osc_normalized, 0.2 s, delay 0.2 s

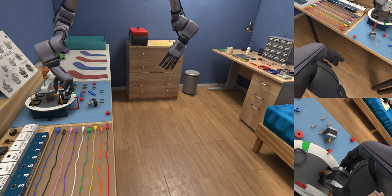R 292 -375 132, 16 -27 -95, 4 96 -27, 35, tips 15 21 124, 23 71 126, 5 71 125, -12 42 56, -28 40 51. L 180 211 269, -53 -26 -81, -77 55 32, 96, tips 15 12 123, 26 -105 124, 5 -106 125, -16 -106 122, -40 -102 103. Base. Camera 1217 -128 568, -86 20 -46, 19 98 5

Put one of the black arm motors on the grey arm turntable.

[0.001, 0.002, -0.006, 0.000, 0.000, 0.000, 0.58, 0.000, 0.000, 0.000, 0.000, 0.000, 0.000, 0.000, 0.000, 0.000, 0.000, 0.000, 0.000, 0.000, 0.000, 0.000, 0.000, 0.000, 0.000, 0.000, 0.000, 0.000, -1.00, 0.000, 0.000, 0.000, 0.000, 0.000, 0.000, 0.000, 0.000, 0.000, 0.000, 0.000, 0.000, 0.000, 0.000, 0.000, 0.000, 0.000, 0.000]
